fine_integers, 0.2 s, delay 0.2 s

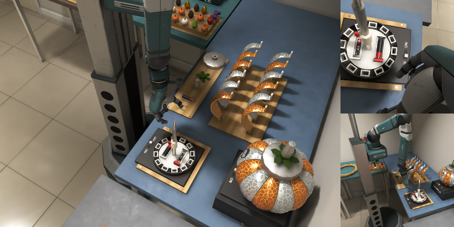R 256 -269 122, 51 28 -81, -51 -67 -55, 43, tips 15 7 124, 15 87 125, 6 43 74. Base. Camera 454 -894 978, -19 58 -79, 95 31 0
25550,-26856,12202,-24494,9211,-5433,4323,1506,684,12445,1485,8675,12543,625,4339,7419,0,0,0

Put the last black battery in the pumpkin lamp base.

25501,-21518,10353,-21365,13937,-4189,4339,1505,641,12440,1481,8642,12543,627,4311,7457,3,0,-6
